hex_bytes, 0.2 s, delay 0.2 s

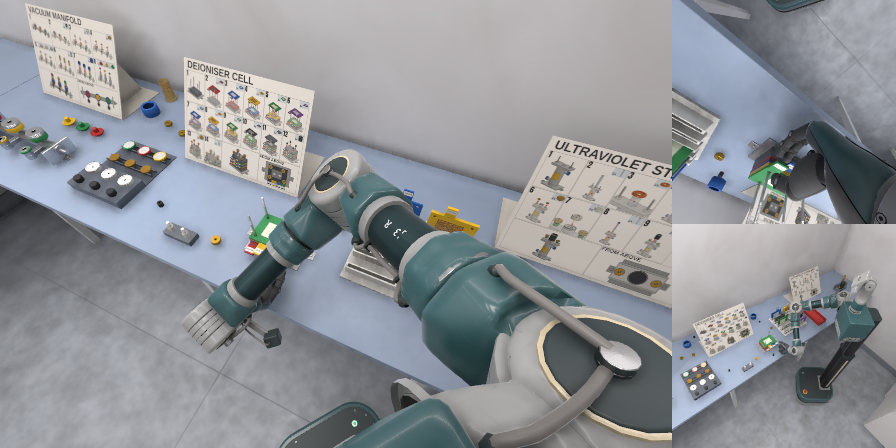R -133 649 322, 38 12 92, -12 99 -8, 22, tips 15 28 125, 24 66 125, 7 65 125, -10 40 66, -21 39 60. Base. Head -27 55. Camera 718, 0 82 57, 100 0 0

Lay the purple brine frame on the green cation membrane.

9406DB7B56438187FBC3B800800800800800800800800800800800800800800800800800800800800
